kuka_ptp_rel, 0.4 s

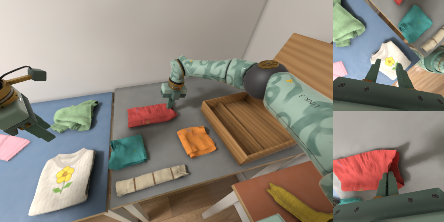R joints 97 21 -106 55 -96 80 8, 638 -153 43, 2 20 -98, 0 -98 -20, 2. L joints 114 59 -93 116 132 -106 31, 464 249 204, 8 -8 -99, -86 -50 -3, 40. Torso joints 267. Base. Head -14 46. Camera 174 -20 503, 68 -17 -72, -25 -97 0

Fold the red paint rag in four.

R: PTP_REL {A1 -0.08, A2 -0.27, A3 -0.13, A4 -0.57, A5 -0.03, A6 0.18, A7 -0.32}
R: GRIP(5.3)
